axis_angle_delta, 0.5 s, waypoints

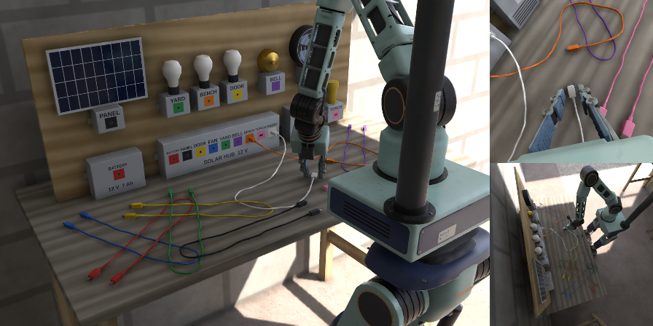R 426 -91 29, 32 -39 -86, -77 -63 0, 32. Base. Camera -566 803 684, 75 -50 -43, -56 -83 -3

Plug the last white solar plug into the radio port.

position: 0.0 0.0 0.0; gripper: 0.0
